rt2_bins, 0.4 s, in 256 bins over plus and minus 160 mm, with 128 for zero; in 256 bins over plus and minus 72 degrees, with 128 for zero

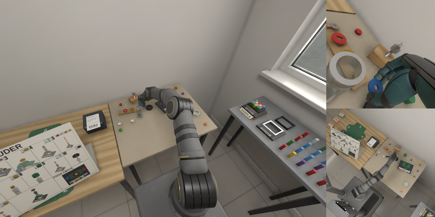R 691 -8 51, 2 4 -100, 98 21 3, 25, tips 13 20 104, 18 56 106, 4 58 105. Base. Camera 13 127 751, 62 -27 -74, -40 -92 0

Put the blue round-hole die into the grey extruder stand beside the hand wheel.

0 114 63 130 128 128 133 223 128 128 128 128 128 128 128 128 128 128 128 128
